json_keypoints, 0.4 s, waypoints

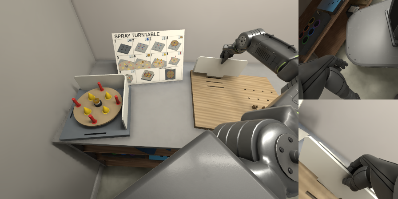R 397 -724 967, 0 0 -100, 75 -66 0, 0, tips 12 34 103, 19 46 105, 5 46 104, -8 34 47, -18 35 43. L 110 257 432, -30 35 -88, -57 68 47, 81, tips 13 10 103, 18 -89 104, 3 -90 105, -11 -90 102, -24 -88 86. Base. Head -32 52. Camera 115 -42 1375, 52 -33 -79, -53 -85 0
{"right": {"points": [397.4, -723.9, 1087.0, 389.8, -717.4, 967.0, 404.9, -730.5, 967.0], "thumb": [12.4, 33.5, 103.5], "index": [19.2, 46.0, 105.1], "middle": [4.7, 45.5, 104.5], "ring": [-8.2, 34.5, 47.5], "little": [-18.2, 34.5, 43.4]}, "left": {"points": [146.5, 214.6, 538.4, 81.5, 291.1, 455.6, 138.9, 223.1, 408.8], "thumb": [12.6, 10.3, 103.3], "index": [17.7, -89.0, 104.3], "middle": [3.3, -89.5, 105.2], "ring": [-10.5, -90.1, 102.1], "little": [-23.7, -87.9, 85.7]}, "base": [0.0, 0.0, 0.000], "head": [-0.562, 0.903]}

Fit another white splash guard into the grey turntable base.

{"right": {"points": [415.1, -651.0, 1157.3, 406.4, -645.7, 1037.3, 423.4, -656.2, 1037.3], "thumb": [18.9, 69.0, 80.6], "index": [15.7, 26.5, 95.0], "middle": [3.9, 28.4, 93.6], "ring": [-8.3, 34.6, 47.2], "little": [-18.2, 35.5, 42.4]}, "left": {"points": [146.4, 214.7, 538.5, 81.5, 291.0, 455.5, 138.9, 223.0, 408.8]}, "base": [-0.1, -0.2, 0.000]}
